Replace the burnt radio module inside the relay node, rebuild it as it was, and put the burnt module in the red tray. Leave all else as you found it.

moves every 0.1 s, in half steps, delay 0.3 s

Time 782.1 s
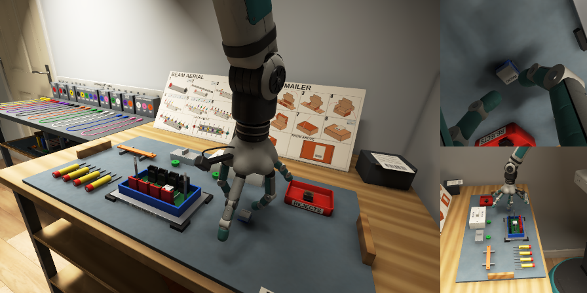C522 R518568345505599511543488589158t500382628i521493647m568594630r431594630l478493647e476424291

hold
hold
R501500497
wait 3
R501510497
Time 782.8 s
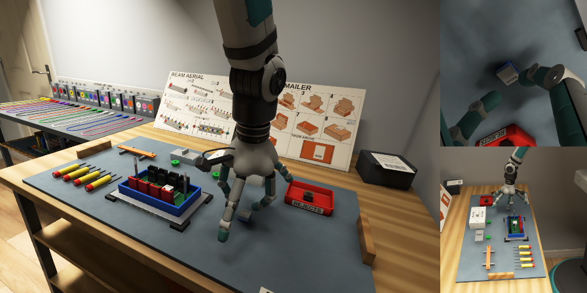C522 R519568345505599511543488589158t500382628i521493647m568594630r431594630l478493647e476425291

R503522497
R501528497
R500526500
R499522498
R499514498
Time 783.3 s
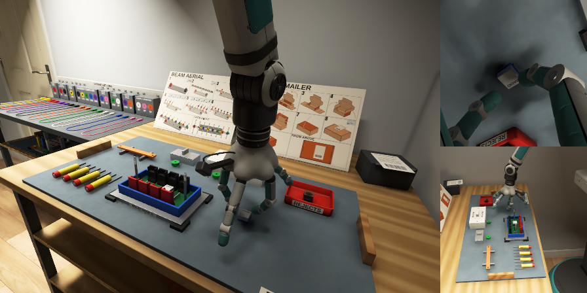C522 R519571345505599511543488589158t500382628i521493647m568594630r431594630l478493647e477427292

R499506498
hold
hold
R499498498i494502500l506502500
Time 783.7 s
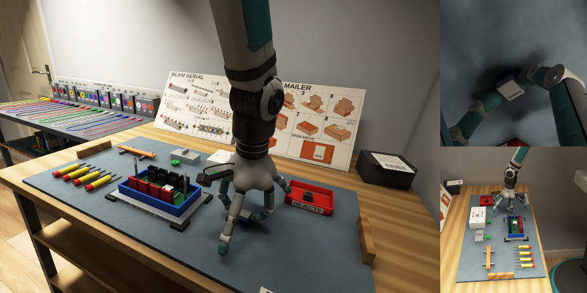C522 R519576345505599511543488589158t500382628i521493647m568594630r431594630l478493647e479430294

hold
Ri494502500l506502500
Ri494502500l506502500
Ri494502500l506502500
Ri494502500l507501500
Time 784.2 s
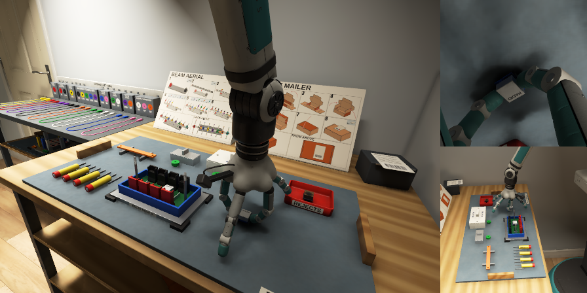C522 R519576345505599511543488589158t500382628i518494647m568594630r431594630l482494647e479430294

Ri493502499
Ri493501499l507500499
Ri492500499l509500498
Ri491500498
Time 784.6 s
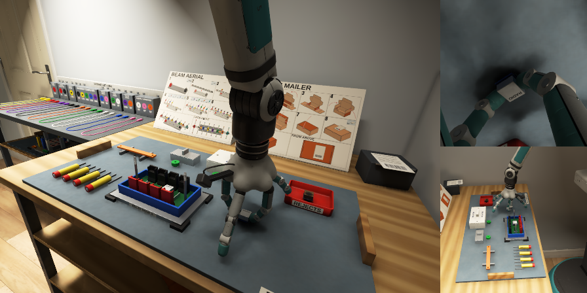C522 R519576345505599511543488589158t500382628i517495649m568594630r431594630l483495650e479430294

hold
hold
R499498498
R499490498
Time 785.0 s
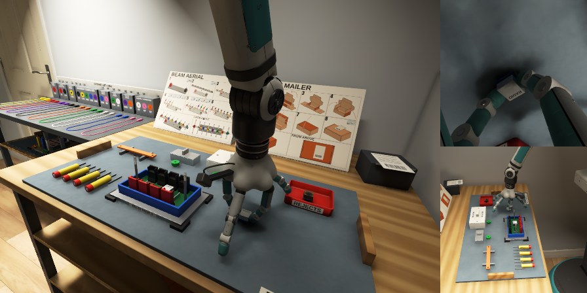C522 R519576345505599511543488589158t500382628i517495652m568594630r431594630l483495651e479430294

R499478498
R497464497
R493460498
R486462503
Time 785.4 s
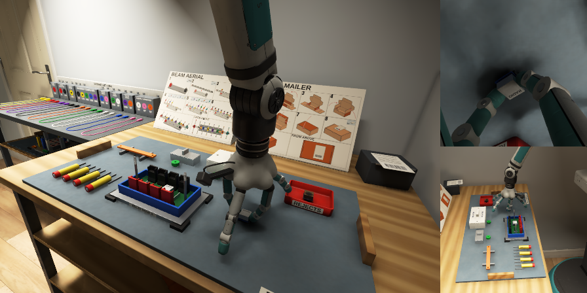C522 R519575345505599511543488589158t500382628i517495652m568594630r431594630l483495652e478429294

R468458510
R444450517
R424436525
R408428528
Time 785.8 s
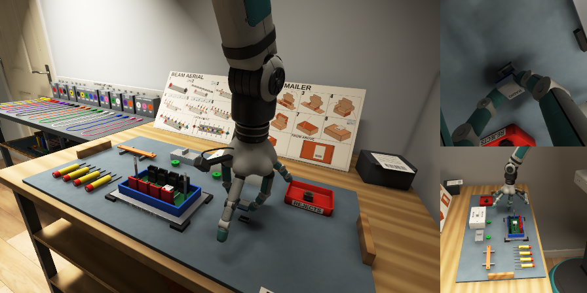C522 R518567345505599511544488589158t500382628i517495652m568594630r431594630l483495652e475424291

R400428529
R397436533
R398466535
R399500532
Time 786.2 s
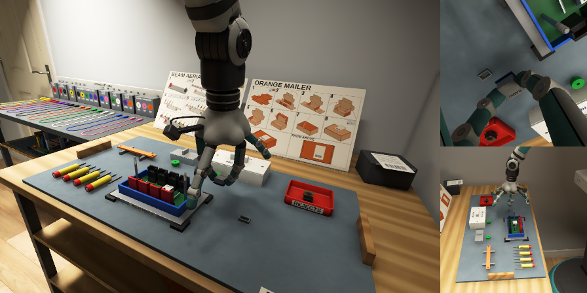C522 R502554351505599511543488589158t500382628i517495652m568594630r431594630l483495652e463415287

R406526529
R416538526
R437536520
R457530512
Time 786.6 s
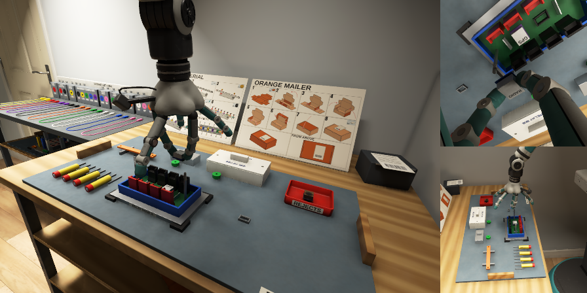C522 R479547358506599511544488589158t500382628i517495652m568594630r431594630l483495652e451410287

R479530506
R492534501
R499534498
R501532497
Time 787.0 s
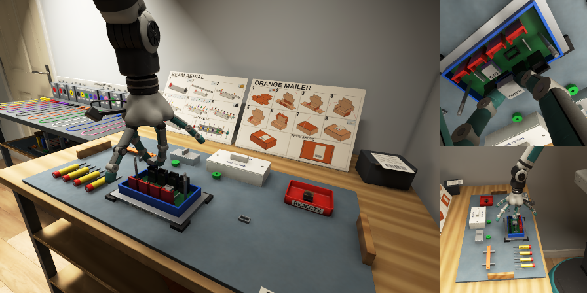C522 R465555363505599511544488589158t500382628i517495652m568594630r431594630l483495652e446414293

R501526497
R501520497
R501512497
R501506497
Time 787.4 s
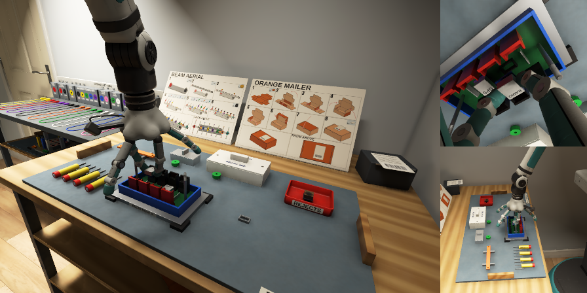C522 R463563364505599511543488589158t500382628i517495652m568594630r431594630l483495652e447418298

R501502497
hold
hold
hold
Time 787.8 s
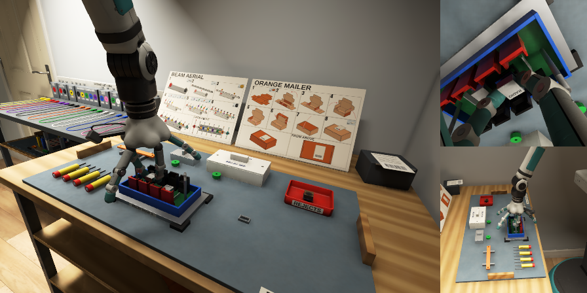C522 R463566364505599511543488589158t500382628i517495652m568594630r431594630l483495652e447420300

hold
hold
R504498499
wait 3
R500498496506502498500
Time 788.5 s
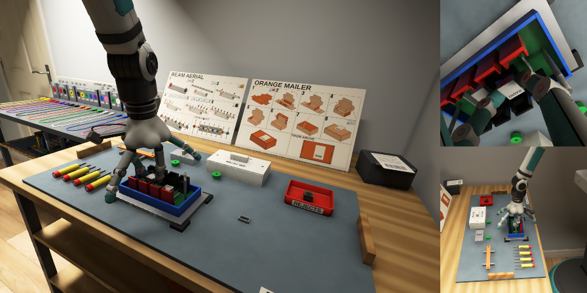C522 R464566364505599511543488589158t500382628i517495652m568594630r431594630l483495652e447420300

R500500494509502495500
R498502494509500495500
R498504494509500495500
R499506496
R499508498
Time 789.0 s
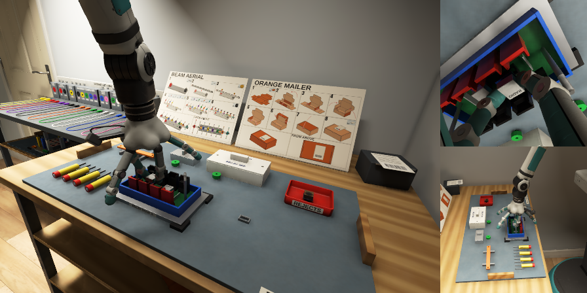C522 R464566363507599514544484588158t500382628i517495652m568594630r431594630l483495652e447419300

R501510497
R501510497
R501508497
R501504497
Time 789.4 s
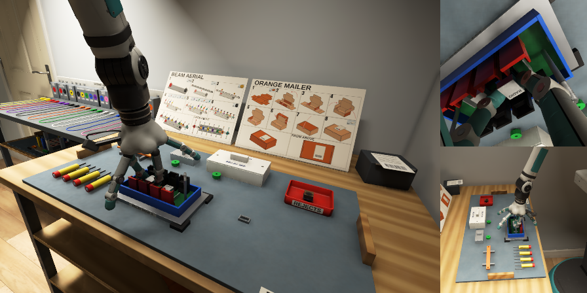C522 R463568363509598518544480588158t500382628i517495652m568594630r431594630l483495652e446419300

hold
R501500497
hold
hold
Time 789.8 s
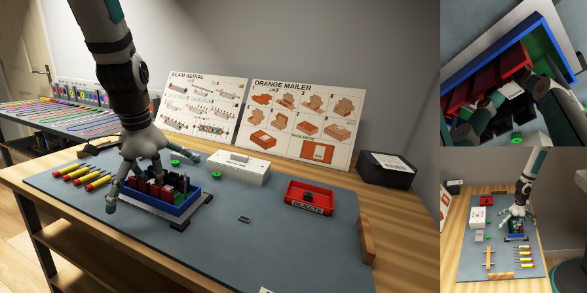C522 R463570363509598518544480588158t500382628i517495652m568594630r431594630l483495652e446421301

Ri506498500l494498500
Rl494497500
Ri506497500l494497500
Ri506498500l494497500
